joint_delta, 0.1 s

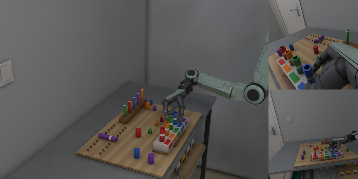R joints 1 5 90 56 -89 -24, 469 205 79, -47 54 -70, 75 66 0, 19, tips 20 30 149, 20 82 150, 8 52 84, -13 48 76. Torso joints 700. Base. Camera -293 1582 899, 54 -74 -39, -81 -59 0

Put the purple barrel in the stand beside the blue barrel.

R501501503500497503499t500501500i500500500m500501503r500500503 B500500500
